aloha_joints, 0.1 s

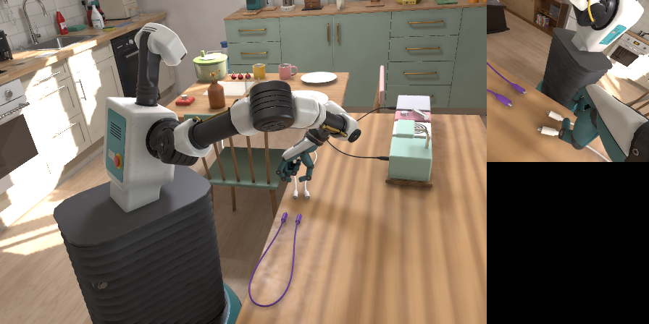R joints -11 124 97 -37 91 54, 358 -358 825, -19 -17 -97, -67 74 0, 9, tips 18 30 106, 18 64 107, 6 43 74, -10 40 66, -21 39 59. Torso joints 122. Base. Camera -342 -1122 1468, 50 73 -47, 79 -60 -10
[-0.192, 2.170, 1.700, -0.652, 1.589, 0.944, 0.10, 0.018, 0.030, 0.106, 0.018, 0.064, 0.107, 0.006, 0.043, 0.074, -0.010, 0.040, 0.066, -0.021, 0.039, 0.059, 0.122, 0.000, 0.000, 0.000]

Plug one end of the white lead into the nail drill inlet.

[-0.175, 2.093, 1.717, -0.730, 1.602, 0.961, 0.10, 0.018, 0.030, 0.106, 0.018, 0.064, 0.107, 0.006, 0.043, 0.074, -0.010, 0.040, 0.066, -0.021, 0.039, 0.059, 0.122, 0.000, 0.000, 0.000]
